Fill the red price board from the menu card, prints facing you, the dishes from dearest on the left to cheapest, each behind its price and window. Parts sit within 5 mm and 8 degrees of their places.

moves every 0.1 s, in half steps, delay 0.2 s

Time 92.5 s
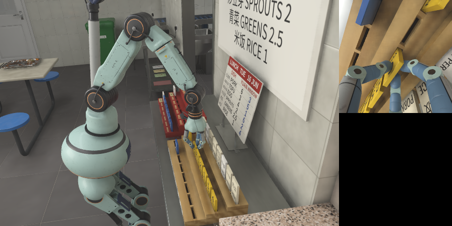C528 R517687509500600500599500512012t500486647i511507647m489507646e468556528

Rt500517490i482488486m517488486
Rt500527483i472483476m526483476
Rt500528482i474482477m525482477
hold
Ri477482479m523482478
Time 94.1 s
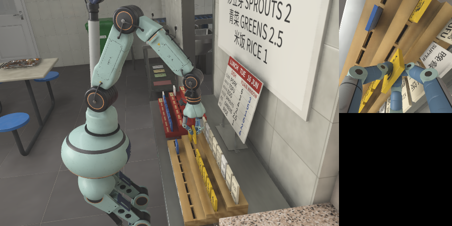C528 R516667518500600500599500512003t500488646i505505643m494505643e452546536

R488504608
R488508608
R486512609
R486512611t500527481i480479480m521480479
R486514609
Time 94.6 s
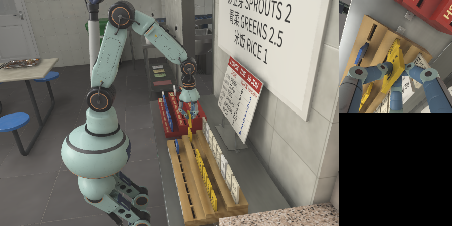C528 R513666547500600499599500512003t500488646i505505644m494505644e449545543

R488514608
R488512608i481479481m520480480
R488512608
R486514611
R488514608
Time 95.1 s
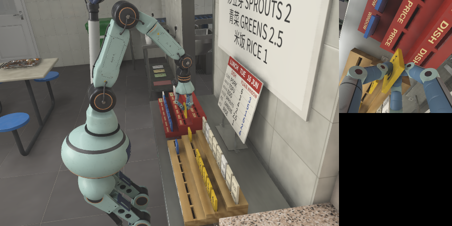C528 R509669576500600499599500512003t500488646i505505644m494505644e452547552

R488512610t500528481i482479481m519479481
R488512608
R486512609
R486512611
R488512608
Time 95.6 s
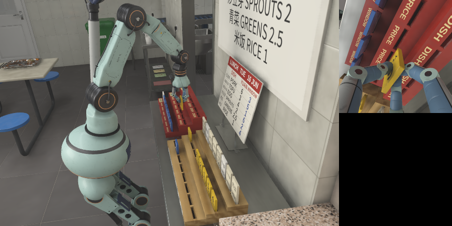C528 R506672605500600499599500512003t500488646i505505644m494505644e457552565

R488512608i483479482m518479481
R488512606
R488512606
R488512602
R487510592
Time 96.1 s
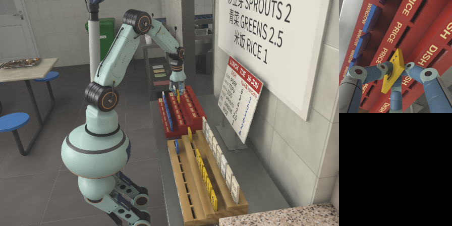C528 R502675635500600499599500512003t500488646i505505644m494505644e460562582

R491508574t500528480i484478483m517479482
R496508548
R497508526
hold
hold
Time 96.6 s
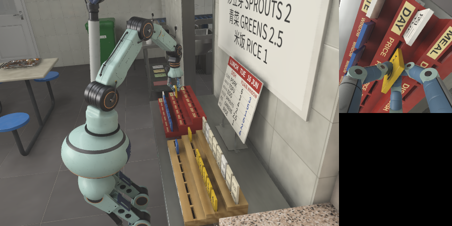C528 R500678655500600499599500512003t500487646i505505644m494505644e460570592

Rt500529480i485478484m516478483
R500500500
hold
R500504502
R500508502
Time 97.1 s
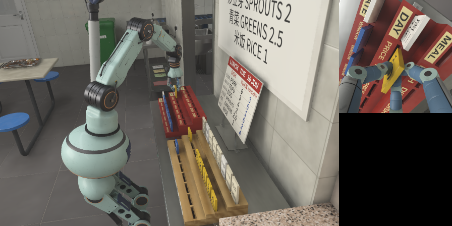C528 R500678655500600500599500512003t500487646i506505644m494505644e460570592

R500512502
R500512500t500529479i486478484m515478483
R500512500
R500510500
R500510500
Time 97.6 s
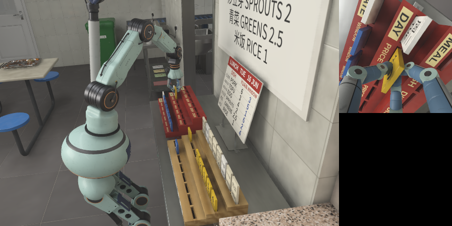C528 R500681656500600500599500512003t500487646i506505644m494505644e461571594

R500512500i487478484m514478483
R500512500
R502512500
R502512498t500530479i488478485m513478484
R500510498
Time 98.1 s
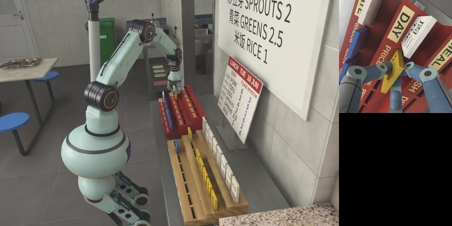C528 R500684656500600500599500512003t500487646i506504644m494504644e462573594

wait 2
Rt500529480i487480485m514479484
Rt500515492i493492495m508492494
R500500502t500499500i500500501m500500501
R500498502t500497500i502501500m498501500
R500494500t500496500i504501500m496501500
R500482500t500493500i509504500m491504500
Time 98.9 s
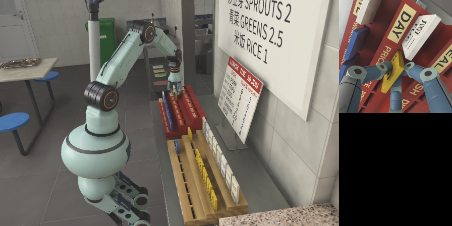C528 R500685655500600500599500512006t500485646i506505645m493506645e462573595

R500468498t500492500i510505501m490505501
R502452494t500496501i509504502m492504502
R501444484
R506452454t500501500i503501501m497501501
R509470422
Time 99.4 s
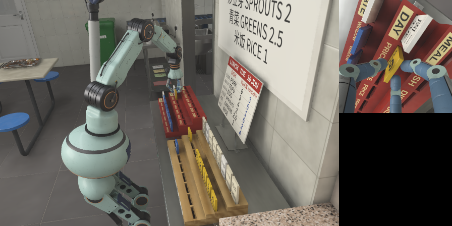C528 R500677655500600500599500512027t500476647i517510646m483510646e460568591

R513484400
R514492391
R514498389
R514502387
R514502389
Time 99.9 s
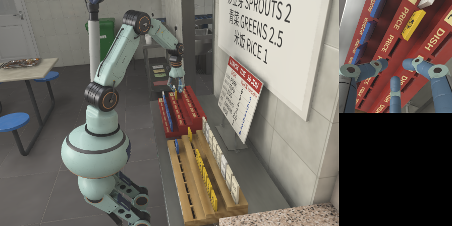C528 R503671631500600501599500512029t500477646i519511646m481511646e458556574

R512502392
R514502389
R514502389
R514502389
R514502387
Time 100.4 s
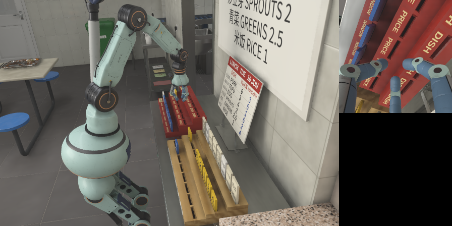C528 R507672601500600501599500512029t500477646i519511646m481511646e455550560

R514502389
R514502389
R514502389
R514502389
R514504389
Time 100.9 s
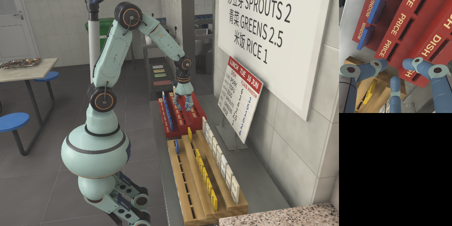C528 R510672571500600501599500512029t500477646i519511646m481511646e453547549

R514504389
R514502389
R514502387
R514502387
R514502391
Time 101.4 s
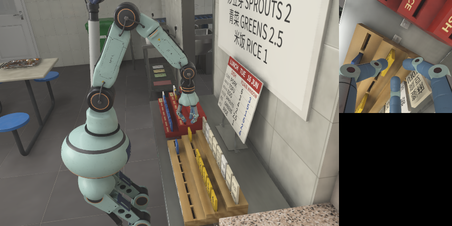C528 R514673541500600501599500512029t500477646i519511646m481511646e454547540

R516502389
R516504389
R514504387
R514502389
R514502389
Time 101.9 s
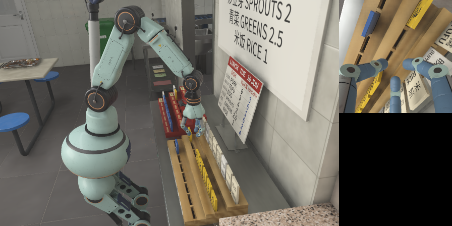C528 R518673511500600501599500512029t500477646i519511646m481511646e460550530

R514502389
R516502389
R514502389
R514504387
R514504387
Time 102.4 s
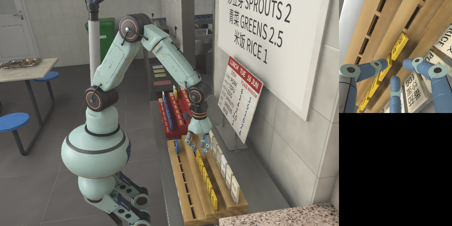C528 R521674481500600501599500512029t500477646i519511646m481511646e466557516

R514502389
R514502389
R514504389
R512506394
R511508408
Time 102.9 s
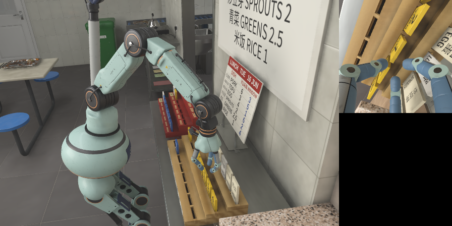C528 R525675450500600501599500512029t500477646i519511646m481511646e471569499

R509510424
R506514450
R503514476
R502510492
R500504498498500500500
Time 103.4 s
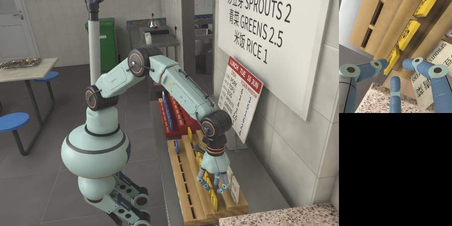C528 R527678430500600501599500512029t500477646i519511646m481511646e474580488

hold
hold
R502512500t500505500i496498500m504498500
R502524498
R500534498t500505500i496498500m504498500
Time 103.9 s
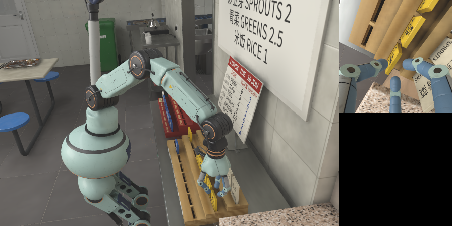C528 R527679430500600500599500512029t500478646i519511646m481511646e474581488

R500538500t500505500i496498500m504498500
R500532500t500505500i496498500m504498500
R500526500t500505500i496498500m504497500
R500516500t500499500i496497500m504497500
R500508500t500499500i501500500m504497500
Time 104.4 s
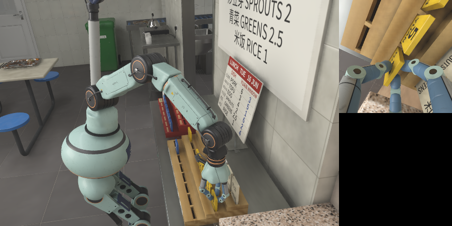C528 R527687429500600500599500512014t500486647i513508647m487508647e476585486

R500504500m505497500
R500504500m505497500
Rt500506497i494496497m506496496
Rt500517491i480488488m518488486
Rt500525484i471483477m527482475
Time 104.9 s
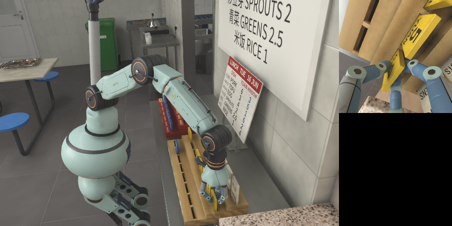C528 R527689429500600500599500512011t500484647i513508646m492506648e476585486

Rt500527482i473483476m528481473
R502496500i475483478m527481474
R502486500t500526483i474483476
R500470500m526480475
R500442502
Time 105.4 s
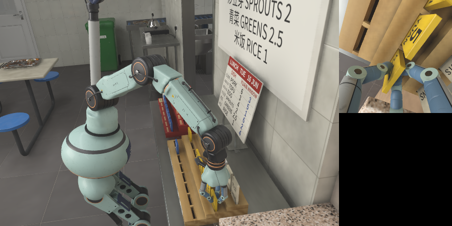C528 R527689429500600500599500512002t500487645i506505644m495505645e476585486

R498418506
R497404518
R495406536
R492418560
R489440582
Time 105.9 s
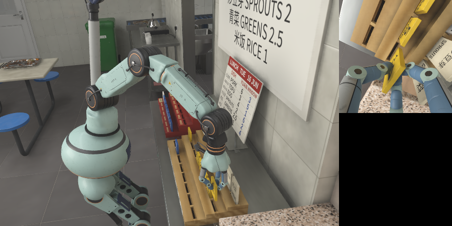C528 R527670432500600500599500512002t500487645i506505644m495505645e471573493

R489464596
R488482604m525479475
R488498606
R486508609
R486512609
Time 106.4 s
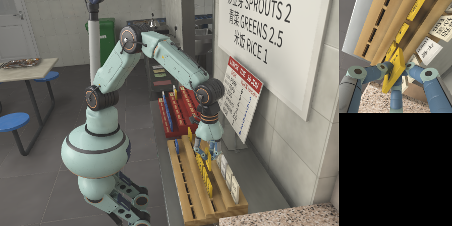C528 R524658456500600500599500512002t500487645i506505644m495505645e464558510

R488512606
R488512606
R488512608
R486510607
R486510607t501526483m524478475
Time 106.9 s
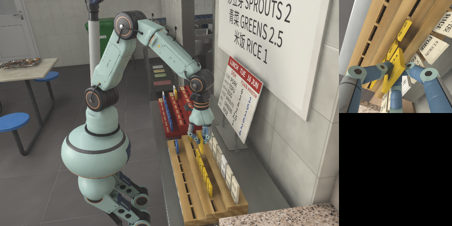C528 R521661485500600499599500512002t500487645i506505644m495505645e458550525

R488512606
R488512606
R486512609
R486510607
R488510606
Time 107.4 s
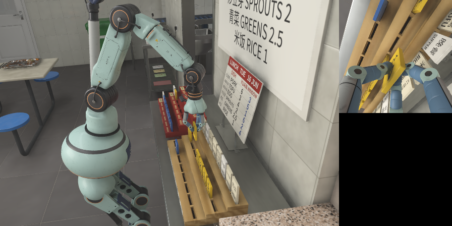C528 R517664514500600499599500512002t500487645i505505644m495505645e452546535

R488512606
R488512608
R488512608
R488510606t501526483m523477475
R488510606
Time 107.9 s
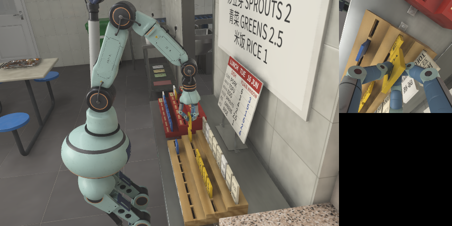C528 R513667543500600499599500512002t500487645i505505644m495505645e450545543

R488512608
R488512608
R488512608
R488512608
R488512608
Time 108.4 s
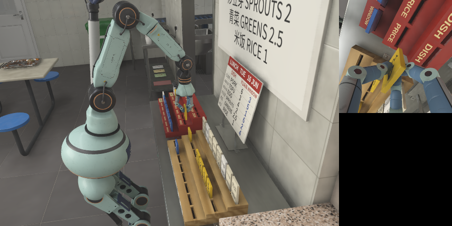C528 R509671575500600499599500512002t500487645i505505643m495504645e452547551

R490510608
R490512608t501526483m523477476
R488512608t501526483
R486512609t501526483
R488510608t501526483
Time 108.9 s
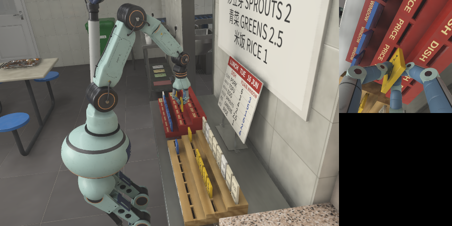C528 R506674602500600499599500512002t500487645i505505643m495504645e457552564

R488510606t501526483m528482473
R488510604t501527483
R489510590t501527483
R493508572t501526483
R496508548t501526483
